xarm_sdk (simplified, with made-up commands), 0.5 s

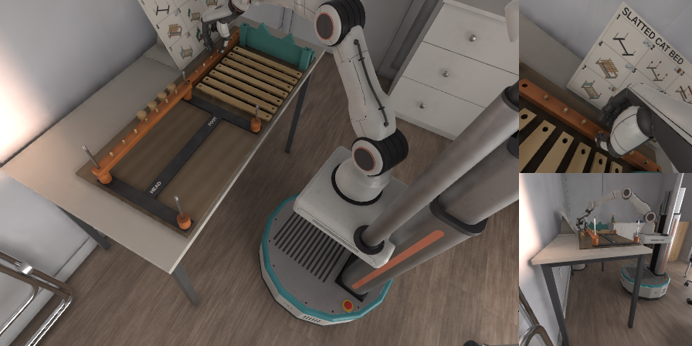R 826 -165 836, 0 1 -100, 99 17 0, 27, tips 21 42 176, 34 91 178, 9 91 178, -14 57 94, -30 56 85. Base. Camera 60 635 1617, 27 -46 -84, -79 -61 8
arm.set_servo_cartesian([826.4, -164.7, 835.8, 179.8, -0.4, 99.5])
arm.set_gripper_position(168)
arm.move_thumb(21.4, 42.4, 176.5)
arm.move_index(34.0, 90.6, 178.3)
arm.move_middle(8.8, 90.6, 178.1)
arm.move_ring(-14.0, 57.1, 94.0)
arm.move_little(-30.3, 55.6, 84.7)
base.move(0.0, 0.0, 0.0)

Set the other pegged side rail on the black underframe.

arm.set_servo_cartesian([821.1, -165.8, 838.2, 179.7, -0.4, 99.5])
arm.set_gripper_position(191)
arm.move_thumb(21.5, 40.0, 176.1)
arm.move_index(34.0, 92.3, 178.4)
arm.move_middle(8.8, 92.2, 178.1)
arm.move_ring(-14.1, 57.1, 94.1)
arm.move_little(-29.6, 55.6, 84.2)
